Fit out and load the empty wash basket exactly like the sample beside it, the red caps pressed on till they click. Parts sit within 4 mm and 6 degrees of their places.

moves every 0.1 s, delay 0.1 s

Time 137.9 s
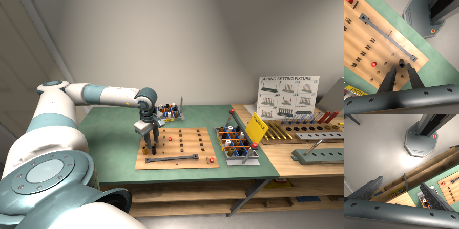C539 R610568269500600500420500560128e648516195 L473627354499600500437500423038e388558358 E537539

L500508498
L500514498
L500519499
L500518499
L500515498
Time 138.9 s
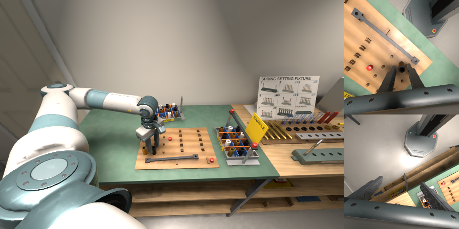C539 R610568269500600500420500560128e648516195 L473636353499600500437500423038e389561358 E537539

L499499499500500500477
hold
L499500499
hold
L500499499
L500495499
L500488499
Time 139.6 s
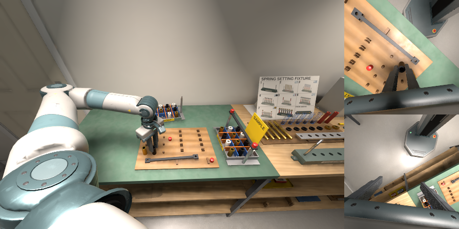C539 R610568269500600500420500560128e648516195 L473636353499600500437500423023e388561358 E537539

L500474499
L500462502
L501457518e500485502
L503461537e503486504
L505471555
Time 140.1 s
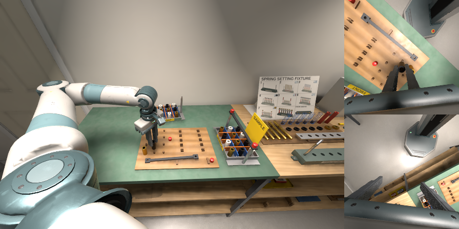C539 R610568269500600500420500560128e648516195 L473624356500600500437500423023e388559358 E537539

L507481565
L507489570
L507493572
L506497572
L506499572
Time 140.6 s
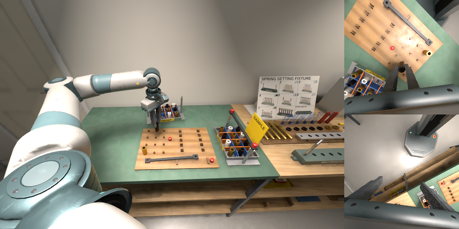C539 R610568269500600500420500560128e648516195 L476618383499600499437499423023e393556362 E537539

L506501572e528502516
L507502572e532501517
L506504568e534501517
L505505562e534501516
L504507547
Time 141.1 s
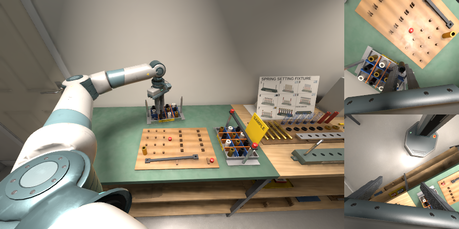C539 R610568269500600500420500560128e648516194 L478619412500600499437499423023e404557368 E537539

L503508531
L502506516
hold
hold
hold
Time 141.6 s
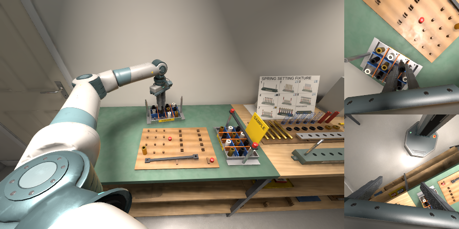C539 R610568269500600500420500560128e648516194 L479621423499600500437500423023e412557371 E537539

L500499499
hold
L500501499
L500506499
L500513499
L500520499
L500523499
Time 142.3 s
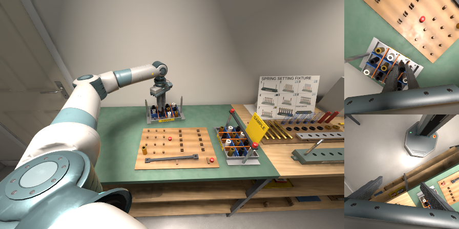C539 R610568269500600500420500560128e648516194 L479624423499600500437499423023e412558371 E537539

L500521499
L500519499
L500516499
L500514498
L500511498
